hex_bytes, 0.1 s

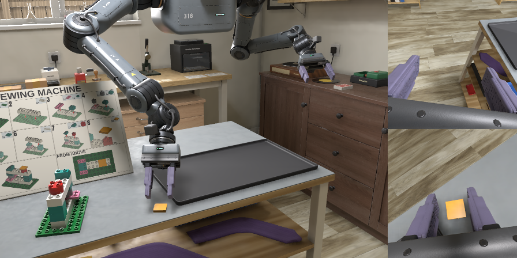R -98 424 773, -4 70 -71, -100 0 5, 44. L 490 269 1392, 10 51 -85, -100 5 -9, 94. Base. Camera 471, -1 32 95, 100 3 0

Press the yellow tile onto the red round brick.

7FA7F9804800800800890800800800800800800000800800800
